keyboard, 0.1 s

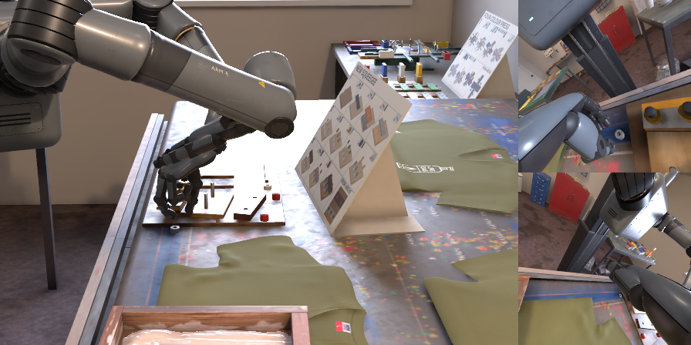R -85 467 1326, -3 100 3, -79 -5 62, 28, tips 58 103 74, 33 143 96, 6 153 101, -22 145 97. L -159 604 1594, -1 100 0, 91 1 42, 21, tips 17 -28 124, 25 -66 125, 6 -66 124, -13 -40 67. Base. Camera 657, 0 32 95, 100 0 0

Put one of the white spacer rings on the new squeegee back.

L> x1
